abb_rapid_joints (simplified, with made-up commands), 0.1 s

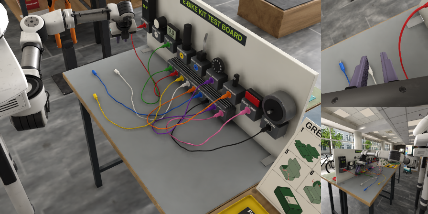R joints -72 107 92 86 -78 -90 -92, 763 365 162, 11 48 -87, 98 -21 0, 25. Torso joints 604. Base. Camera 141 -952 1036, 40 63 -67, 84 -54 0
MoveAbsJ [-71.6,107.3,91.9,86.5,-77.9,-90.3,-92.5], v10, fine, tool0;
g_MoveTo 24.5;
Set_torso [604.0];
Set_base [0.0,0.0,0.0];

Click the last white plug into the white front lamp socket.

MoveAbsJ [-71.4,105.3,93.9,89.3,-76.6,-93.2,-103.0], v200, fine, tool0;
Set_base [0.1,0.0,0.0];
